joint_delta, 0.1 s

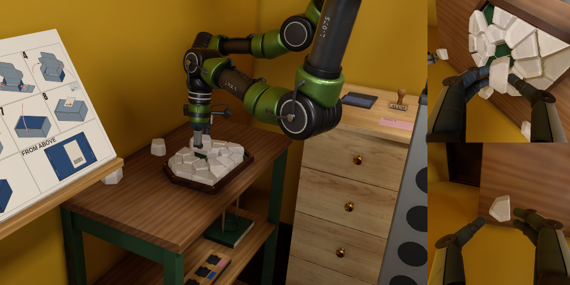R joints 2 31 49 -40 -71 -98, 660 -309 66, 0 0 -100, -28 96 0, 47, tips 0 -32 145, 12 32 147, -12 32 147. L joints -20 2 98 -9 -106 -50, 477 38 106, 20 -45 -87, -31 81 -49, 27, tips 0 23 145, 12 -22 147, -12 -22 147. Torso joints 743. Base. Camera -119 1072 641, 43 -80 -42, -87 -49 4

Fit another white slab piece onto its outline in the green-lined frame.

R500500500500500501501t500500500i500500500m500500500 L482545446463569173485t500490497i500509498m500508498 B500500500
